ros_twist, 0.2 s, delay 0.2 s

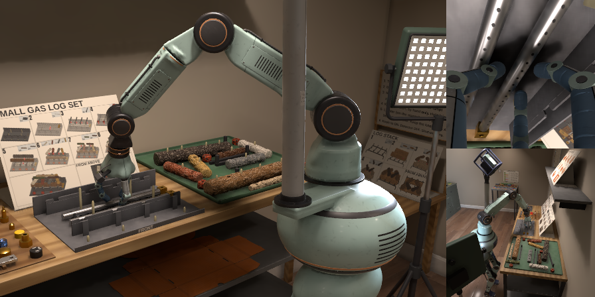R 441 396 29, 22 -5 -97, 97 -4 22, 39, tips 0 -29 147, 23 13 147, -23 13 147. Base. Camera -848 1095 636, 73 -62 -30, -64 -77 3

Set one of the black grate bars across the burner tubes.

twist: {linear: {x: 0.017, y: -0.108, z: 0.179}, angular: {x: 0.16, y: 0.02, z: -0.62}}
gripper: {position: 0.038}
thumb: {thumb_x: 0.000, thumb_y: 0.000, thumb_z: 0.000}
index: {index_x: 0.000, index_y: 0.000, index_z: 0.000}
middle: {middle_x: 0.000, middle_y: 0.000, middle_z: 0.000}
cmd_vel: {linear: {x: 0.000, y: 0.000}, angular: {z: 0.00}}
